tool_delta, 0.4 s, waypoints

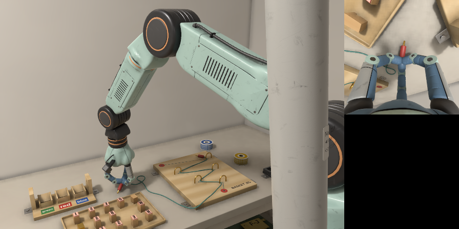R -174 526 882, 2 99 11, -71 -6 70, 0, tips 0 -7 134, 6 5 134, -5 4 135. Base. Camera 548, -1 31 95, 100 2 0

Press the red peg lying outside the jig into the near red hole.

R469464415505503543500t500505497i494496495m507496494
